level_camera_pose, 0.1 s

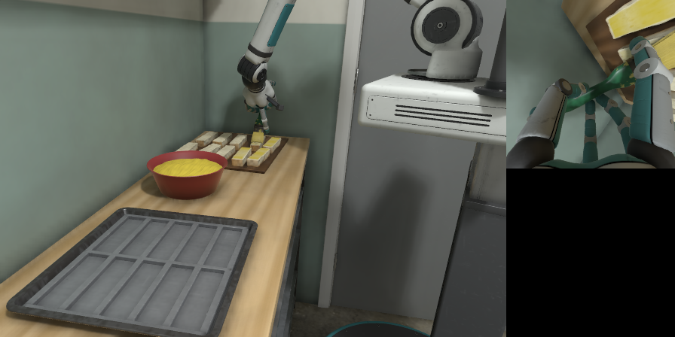R 36 242 1311, 14 60 79, -98 0 18, 18, tips 0 -17 147, 89 -29 145, 10 13 147, -11 14 147, -96 -31 142. Base. Camera 1205, 1 34 94, 100 -2 0
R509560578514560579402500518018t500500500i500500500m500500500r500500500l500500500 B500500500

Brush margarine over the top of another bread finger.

R508557571514560579402500518003t500531478i501500500m502479490r498476488
